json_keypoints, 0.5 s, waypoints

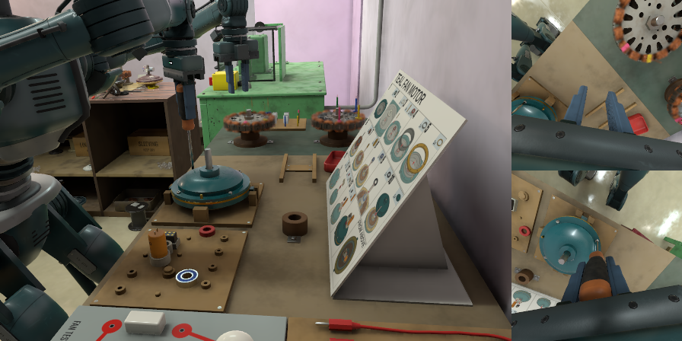R 333 106 187, -1 -1 -100, -65 76 0, 29. L 405 343 195, 0 0 -100, 82 57 0, 30. Base. Camera 616 -746 386, -15 92 -36, 99 14 -5
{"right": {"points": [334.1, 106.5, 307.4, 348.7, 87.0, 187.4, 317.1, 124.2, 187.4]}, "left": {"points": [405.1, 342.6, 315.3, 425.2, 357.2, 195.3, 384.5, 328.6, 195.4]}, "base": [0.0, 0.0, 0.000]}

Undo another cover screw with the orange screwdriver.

{"right": {"points": [336.0, 105.5, 313.4, 336.1, 95.7, 193.4, 333.6, 116.1, 193.5]}, "left": {"points": [405.7, 343.5, 314.3, 425.9, 358.1, 194.3, 385.1, 329.4, 194.3]}}
